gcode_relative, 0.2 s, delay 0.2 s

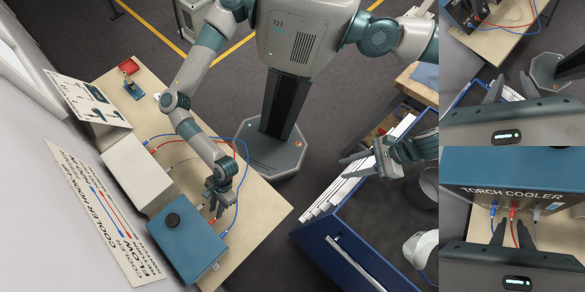R 714 -28 906, 44 0 -90, -35 -92 -18, 29. L 386 343 1048, 20 -51 -84, -93 -38 0, 45. Base. Camera 819 123 1862, -35 -26 -90, -45 89 -7

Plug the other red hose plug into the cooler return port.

T1 G91 G1 X-16.1 Y4.2 Z10.5
